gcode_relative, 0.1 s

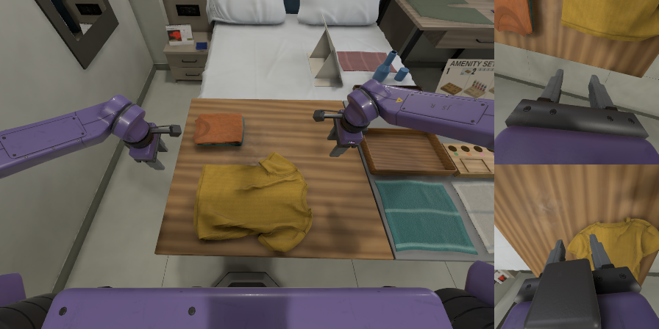R 530 -274 211, 17 -1 -99, -98 3 -17, 49. L 484 263 209, 18 -1 -98, -98 2 -18, 49. Base. Head 0 57. Camera 121 0 737, 54 0 -84, 0 -100 0

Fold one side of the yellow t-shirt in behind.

T1 G91 G1 X-13.3 Y12.1 Z-2.0 A0.0 B0.0 C-0.9 S49.0
T2 G91 G1 X-10.0 Y-8.0 Z-3.2 A0.0 B-0.5 C0.0 S49.3
